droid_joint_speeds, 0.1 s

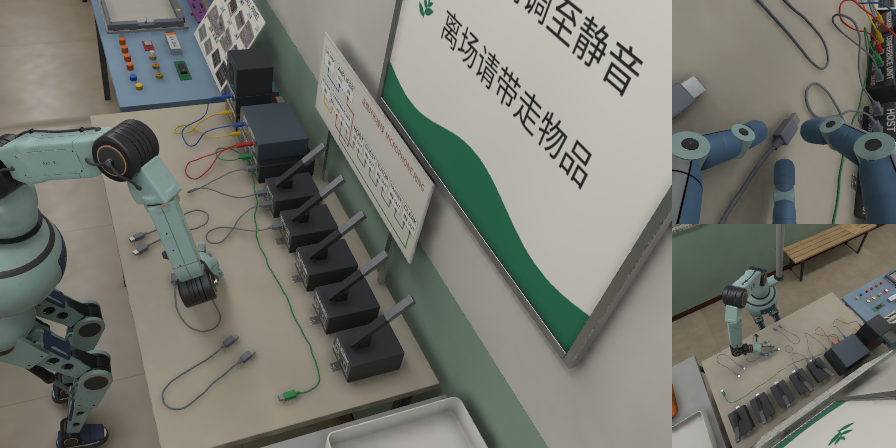R joints 44 50 98 -125 -75 79, 391 -160 39, 22 80 -55, 90 4 43, 32, tips 0 -24 146, 21 12 147, -21 12 147. Torso joints 258. Base. Camera 128 -1348 1358, 34 64 -69, 93 -36 13

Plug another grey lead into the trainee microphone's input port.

[-0.08, -0.01, 0.02, 0.06, 0.05, 0.01, 0.78, 0.000, 0.000, 0.000, 0.000, 0.000, 0.000, 0.000, 0.000, 0.000, 0.000, 0.000, 0.000, 0.00]
